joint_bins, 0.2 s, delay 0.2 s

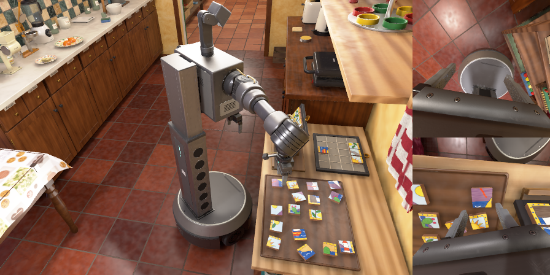R joints 76 109 -122 140 -54 -30 138, 117 -489 779, 0 0 -100, 48 88 0, 63. L joints -9 5 -31 115 -1 -105 33, 294 116 643, 0 0 -100, 0 -100 0, 110. Torso joints 696. Base. Camera -652 -1136 1826, 39 68 -63, 83 -55 -7

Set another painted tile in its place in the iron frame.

127 127 128 128 129 127 133 147 128 128 128 128 128 128 128 255 128 128 128 128
